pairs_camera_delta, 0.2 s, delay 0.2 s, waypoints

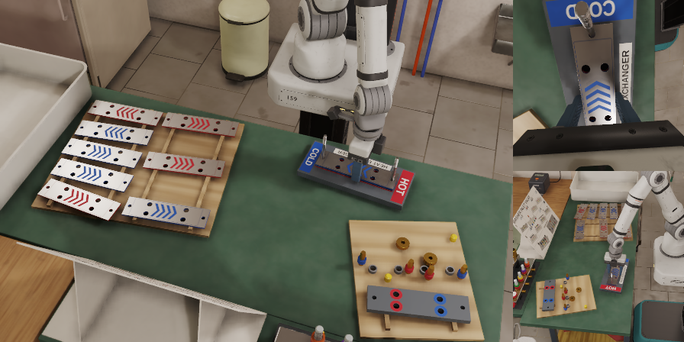R 256 -7 1528, 0 68 73, 43 -66 62, 54. Base. Camera 1156, 0 -68 -74

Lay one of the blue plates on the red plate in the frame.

position x=+0 y=+1 z=+0 rotation rx=-0.3 ry=-0.2 rz=+0.1 grip=+8 | base forward=+0 left=+0 turn_left=+0.0
